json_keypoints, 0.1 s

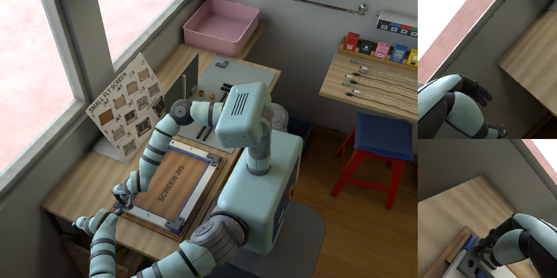R 515 61 53, 0 0 -100, 100 -2 0, 0, tips 11 37 103, 20 36 103, 3 42 104. L 518 253 128, 10 0 -99, -99 0 -10, 42, tips 12 -12 105, 18 -66 105, 3 -66 105. Base. Camera -149 691 1384, 28 -60 -75, -91 -42 0
{"right": {"points": [515.7, 61.2, 173.4, 505.4, 61.4, 53.4, 525.3, 61.1, 53.4], "thumb": [11.1, 37.0, 103.5], "index": [20.1, 36.3, 103.5], "middle": [3.3, 41.6, 103.7]}, "left": {"points": [505.9, 253.0, 247.6, 487.5, 252.9, 125.1, 549.3, 252.8, 131.5], "thumb": [12.2, -11.6, 104.6], "index": [17.7, -66.4, 105.1], "middle": [3.1, -66.4, 105.2]}, "base": [0.0, 0.0, 0.000]}

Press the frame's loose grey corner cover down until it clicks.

{"right": {"points": [518.5, 59.7, 165.1, 508.4, 59.6, 45.1, 528.4, 59.2, 45.1], "thumb": [14.3, 51.8, 97.1], "index": [16.4, 31.7, 101.1], "middle": [3.5, 38.8, 102.2]}, "left": {"points": [508.2, 252.9, 246.7, 489.6, 252.9, 124.2, 551.2, 252.8, 130.5], "thumb": [12.4, -11.3, 104.6], "index": [17.3, -66.5, 105.1], "middle": [3.1, -66.0, 105.1]}, "base": [0.2, 0.1, 0.000]}
